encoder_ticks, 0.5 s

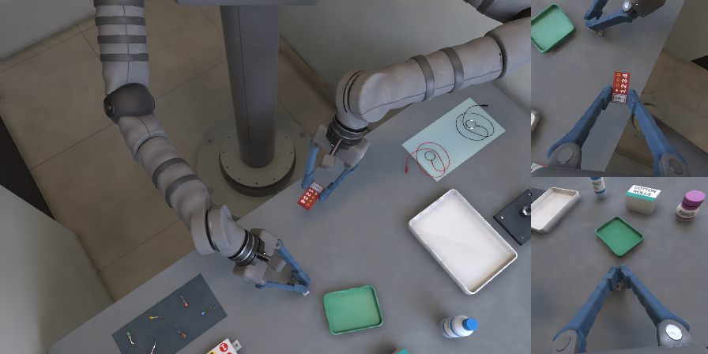R joints 45 4 -46 64 -137 64 -55, 655 122 813, 27 69 -67, 93 -37 0, 0. L joints 79 55 -97 129 -142 75 -159, 461 154 880, 31 -24 -92, -61 -79 0, 28. Camera 804 50 1714, -40 -1 -92, -1 100 -1
2560,2094,1523,2778,487,2782,1422,0,2943,2673,947,3510,436,2903,243,28

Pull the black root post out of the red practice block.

2564,2097,1521,2787,484,2788,1429,0,2943,2673,947,3511,436,2903,243,1
